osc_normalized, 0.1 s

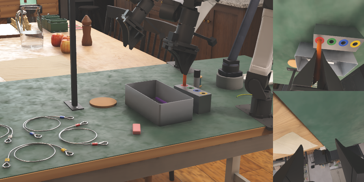R 303 -296 108, 63 5 -78, 0 100 6, 75. L 244 125 110, 28 4 -96, -13 99 0, 10. Camera 858 1437 505, -31 -90 -31, -95 32 2

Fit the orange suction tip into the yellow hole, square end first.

[0.000, 0.000, 0.000, 0.000, 0.000, 0.000, -1.00, -0.001, 0.001, 0.051, 0.000, 0.000, 0.000, 1.00]
